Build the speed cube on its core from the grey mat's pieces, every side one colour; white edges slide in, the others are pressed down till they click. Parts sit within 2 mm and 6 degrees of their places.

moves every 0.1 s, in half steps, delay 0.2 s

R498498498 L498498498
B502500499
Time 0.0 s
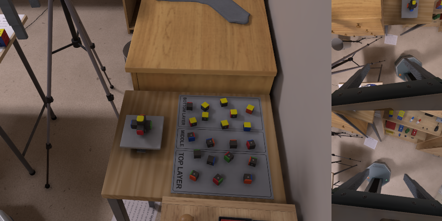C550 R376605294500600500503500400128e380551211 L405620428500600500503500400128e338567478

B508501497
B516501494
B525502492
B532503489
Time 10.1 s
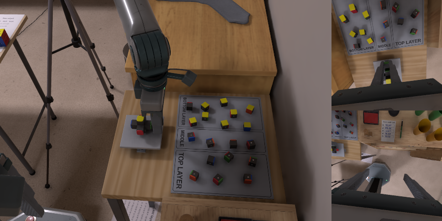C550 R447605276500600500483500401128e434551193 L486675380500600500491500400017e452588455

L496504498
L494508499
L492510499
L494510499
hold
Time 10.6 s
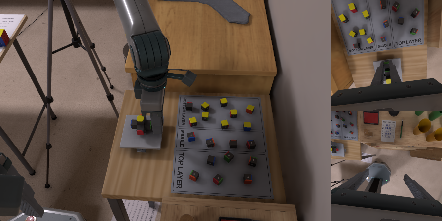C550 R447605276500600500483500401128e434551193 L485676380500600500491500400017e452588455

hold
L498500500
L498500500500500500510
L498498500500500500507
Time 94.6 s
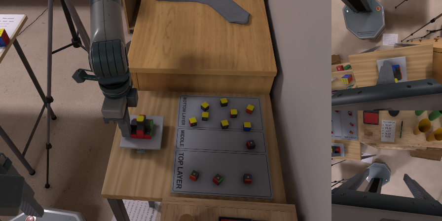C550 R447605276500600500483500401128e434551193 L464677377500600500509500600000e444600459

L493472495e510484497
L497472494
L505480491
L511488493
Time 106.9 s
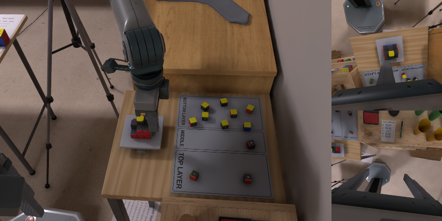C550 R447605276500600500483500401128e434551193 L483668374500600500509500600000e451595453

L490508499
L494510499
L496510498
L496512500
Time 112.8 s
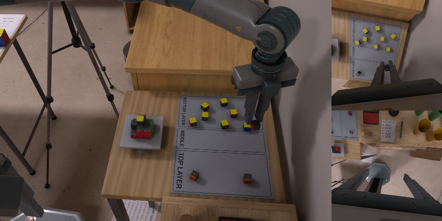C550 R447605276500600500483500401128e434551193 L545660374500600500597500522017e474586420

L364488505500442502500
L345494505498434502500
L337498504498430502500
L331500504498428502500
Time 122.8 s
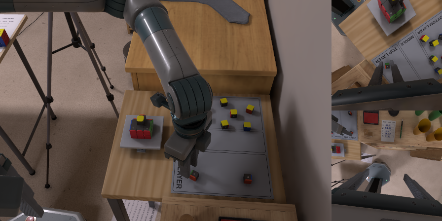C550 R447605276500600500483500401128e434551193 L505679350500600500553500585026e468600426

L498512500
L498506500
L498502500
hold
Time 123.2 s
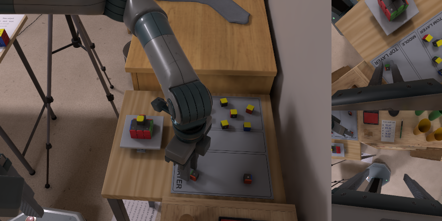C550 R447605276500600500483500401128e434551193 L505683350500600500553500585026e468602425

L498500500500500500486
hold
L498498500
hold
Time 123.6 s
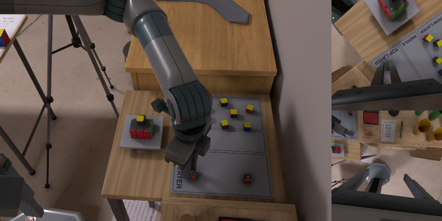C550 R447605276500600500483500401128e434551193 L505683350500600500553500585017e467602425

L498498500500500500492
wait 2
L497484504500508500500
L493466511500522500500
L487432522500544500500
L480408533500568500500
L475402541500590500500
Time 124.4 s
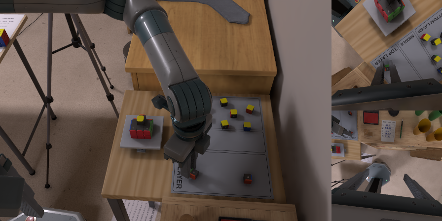C550 R447605276500600500483500401128e434551193 L505681351500600500558500582017e467601426

L472412550500606500500e488434554
L468440554500616500500
L467464556500620502500
L467486556500622502500
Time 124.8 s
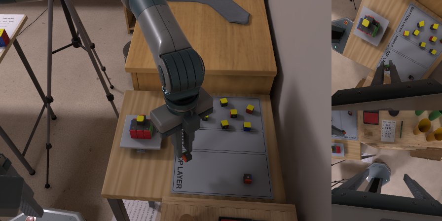C550 R447605276500600500483500401128e434551193 L501667357501600500589500546017e466593434

L467494556500624500500
L467498556500624500500
L467498556500624500500
L467498556502622500500e471480542
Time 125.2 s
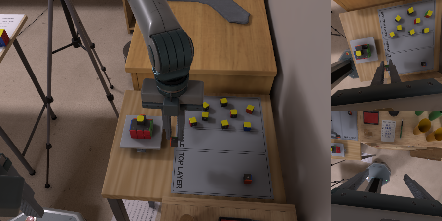C550 R447605276500600500483500401128e434551193 L496664367500600499596500473017e461587445

L469498556502622500500
L469498556500622500500
L468498554500622502500
L470498552500614502500
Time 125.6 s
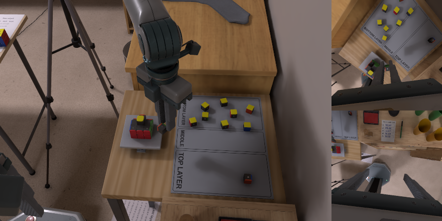C550 R447605276500600500483500401128e434551193 L491664376500600500559500419017e455584452

L471498546500602500500
L478498535500578500500
L483498524500556500500
L490506513502532500500
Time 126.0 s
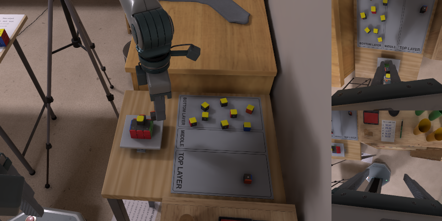C550 R447605276500600500483500401128e434551193 L487664384500600500506500400017e449582459

L495514505
L496526500e504504498
L498532500500502500500
L498526500
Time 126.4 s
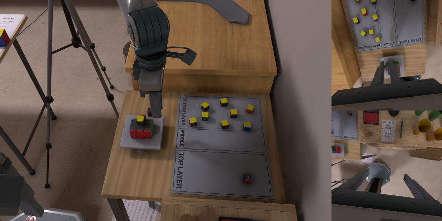C550 R447605276500600500483500401128e434551193 L486665385500600500492500400017e448582460

hold
hold
hold
hold
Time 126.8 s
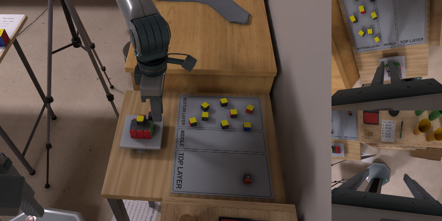C550 R447605276500600500483500401128e434551193 L486669386499600500492500400017e448583459

L496504497
L495508495
L493512493
L493510493
L493506493
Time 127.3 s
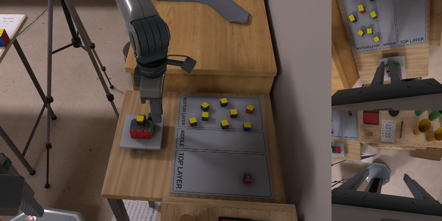C550 R447605276500600500483500401128e434551193 L485670385499600500492500400017e448583459

L493502495
hold
L496500498500500498510
L496500498500500500507
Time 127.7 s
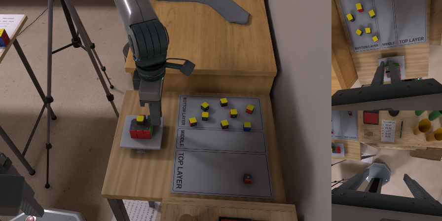C550 R447605276500600500483500401128e434551193 L485672384499600500492500400017e449584459

hold
hold
hold
hold
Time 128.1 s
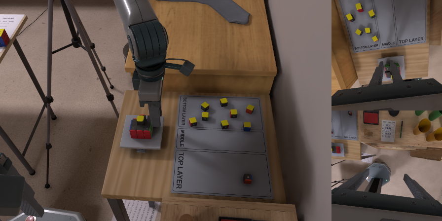C550 R447605276500600500483500401128e434551193 L485672384500600500492500400024e449584459

L506498499
L512498499
L514496498
L510496501
hold
L500498504
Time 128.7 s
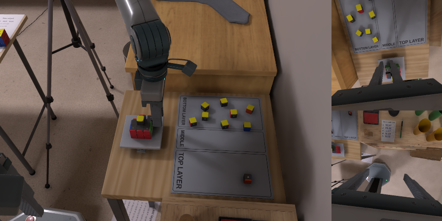C550 R447605276500600500483500401128e434551193 L486672384499600500492500400024e449584458

hold
L498498502500500498476
hold
L498498498
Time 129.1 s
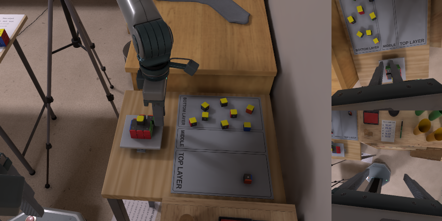C550 R447605276500600500483500401128e434551193 L487672385499600500492500400024e449584458

hold
hold
L494498499
L490498499
L486498502
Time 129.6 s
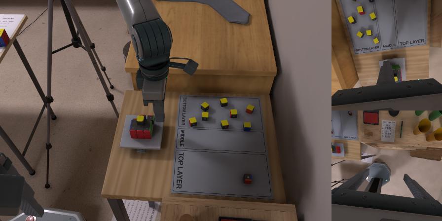C550 R447605276500600500483500401128e434551193 L487672385500600500492500400000e449584458

L486498502
L488498499
L490498499
hold
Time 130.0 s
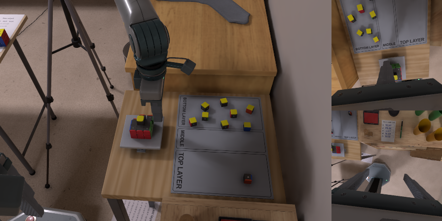C550 R447605276500600500483500401128e434551193 L485672385500600500492500400000e448584459

L496496498
L500490498
L504482498
L502478500
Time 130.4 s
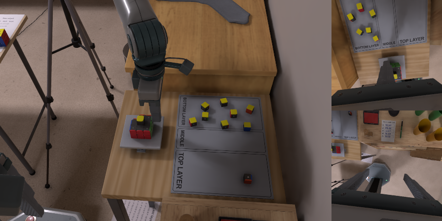C550 R447605276500600500483500401128e434551193 L485672385500600500492500400000e448584459

L498478500
L488484503
L478490505
L476498505
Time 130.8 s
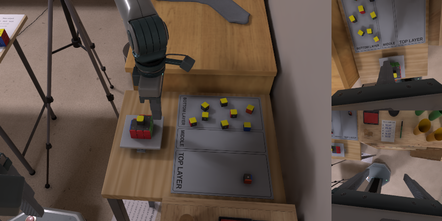C550 R447605276500600500483500401128e434551193 L485669385500600500492500400000e448583459

L480502502
L488508501
L494510499
L496512498
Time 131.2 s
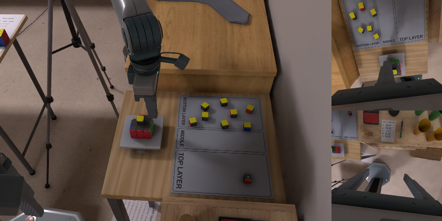C550 R447605276500600500483500401128e434551193 L482669386500600500492500400000e447583461

L498510498
L498512498
hold
hold
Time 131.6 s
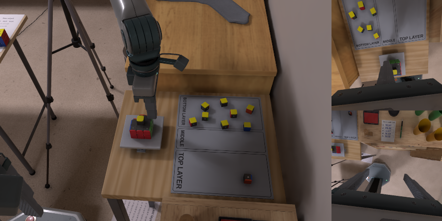C550 R446605276500600500483500401128e434551193 L482669386500600500492500400000e447583461

L498490498
L503472494
L520460483
L543456469500500500526
L576472446500502500500
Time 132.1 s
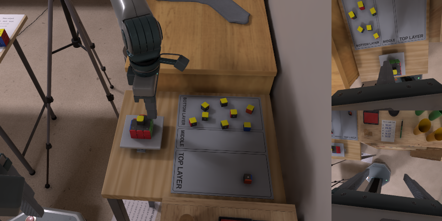C550 R447605276500600500483500401128e434551193 L482669386500600500492500400000e447583461

L604492429e580500412
L629512414
L639522404
L645530402500502498500
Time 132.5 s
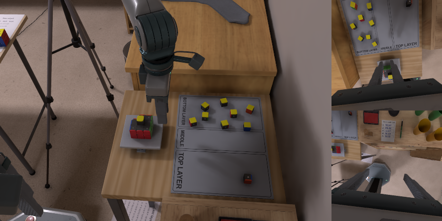C550 R446605276500600500483500401128e434551193 L492664379500600500491500400026e454582454

L645532400
L647534399
L645534402
L636534409500502496500
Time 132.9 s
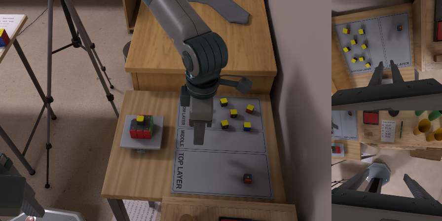C550 R447605276500600500483500401128e434551193 L515668364499600500490500400026e468585434

L621532419
L593526436
L565518456
L536510478
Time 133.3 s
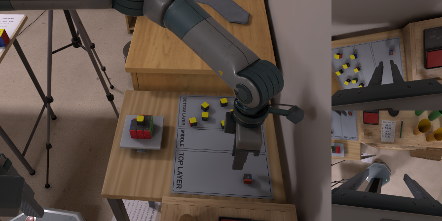C550 R447605276500600500483500401128e434551193 L539674348499600500489500401026e478590403

hold
hold
L500500500
hold
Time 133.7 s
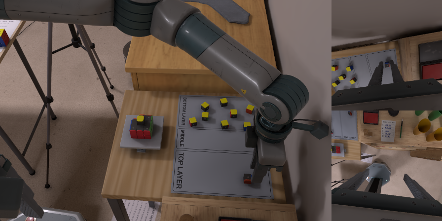C550 R447605276500600500483500401128e434551193 L545676344499600500489500401026e479591396

L498498500500500500500
L498498500
hold
hold
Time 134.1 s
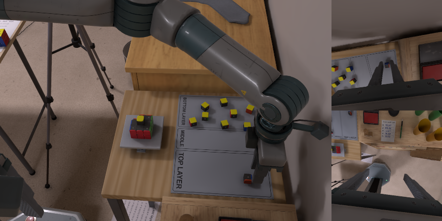C550 R447605276500600500483500401128e434551193 L546677344500600500489500401026e479591396

L496508500
L496518500
L496526500
L498528500
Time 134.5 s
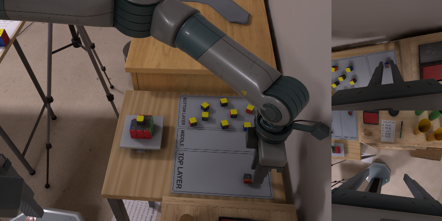C550 R447605276500600500483500401128e434551193 L546677344500600500489500401026e479591396

L498526502
L498520502
L498514500
hold
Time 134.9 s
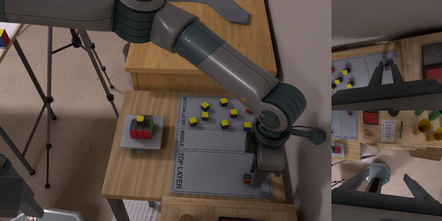C550 R447605276500600500483500401128e434551193 L546682344500600500489500401026e479593394

hold
hold
L496498500500500500486
hold
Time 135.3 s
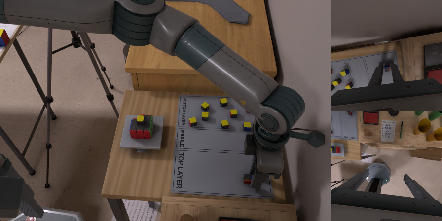C550 R447605276500600500483500401128e434551193 L546683344500600500489500401026e479595393

hold
hold
L498498502500500500492
hold
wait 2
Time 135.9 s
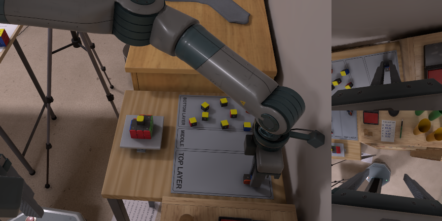C550 R447605276500600500483500401128e434551193 L546683344500600500489500401017e479595393

L496496500
hold
L492490503500494500500
L485476508500486500500
L468450516500468500500
L447418529500444500500
L424396541500420500500
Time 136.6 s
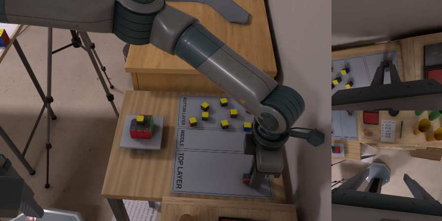C550 R447605276500600500483500401128e434551193 L545682344500600500492500400017e479594395

L409388549500404500500
L398400555500392502500
L392424557498384502500
L388454558498378502500e460480606
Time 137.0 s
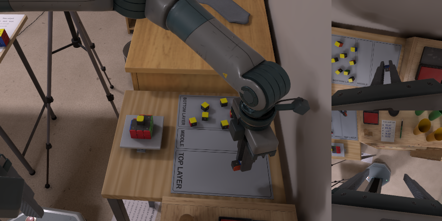C550 R447605276500600500483500401128e434551193 L536669349501600500527500404017e477587411

L386476560498374502500
L384488560500374502500
L382494561500374504500
L382498561500374504500
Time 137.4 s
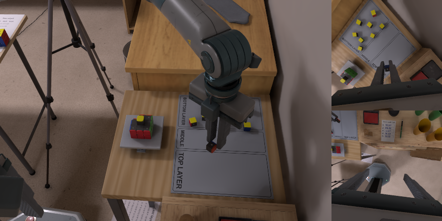C550 R447605276500600500483500401128e434551193 L517659359501600500584499446017e469583433

L384498560498372502500
L384500560498372502500
L384498560500372502500e437504580
L384498560500374502500e437500574
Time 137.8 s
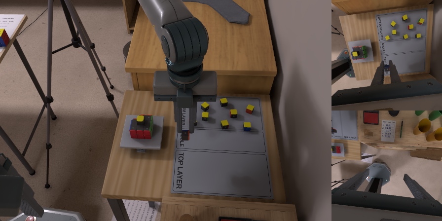C550 R447605276500600500483500401128e434551193 L501659368501600500600499503017e462584443

L384498558500374502500e434496572
L386498558500376502500
L392498555500380502500
L403498550500392502500
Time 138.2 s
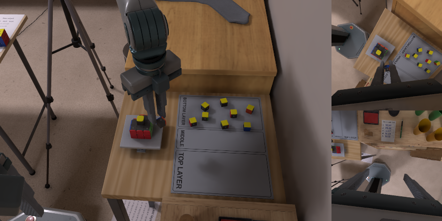C550 R447605276500600500483500401128e434551193 L484659377501600500575500566017e452584456

L420498540500412502500
L443500527500438502500
L466498516500462500500
hold
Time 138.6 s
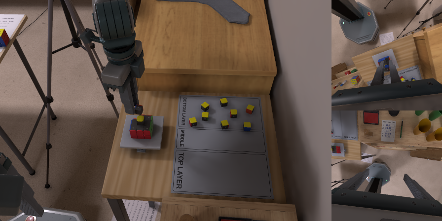C550 R447605276500600500483500401128e434551193 L467659386500600500520500598017e439584467

L492500503
L496510498
L496532498
L498548498
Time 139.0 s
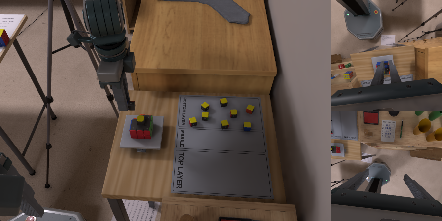C550 R447605276500600500483500401128e434551193 L464659387500600500509500600017e438584468

L498554498
L498546498
L496530498
hold
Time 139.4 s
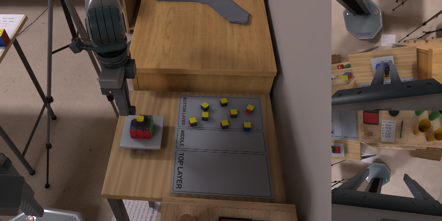C550 R447605276500600500483500401128e434551193 L464665387500600500509500600017e438587467

L498504500
hold
hold
hold
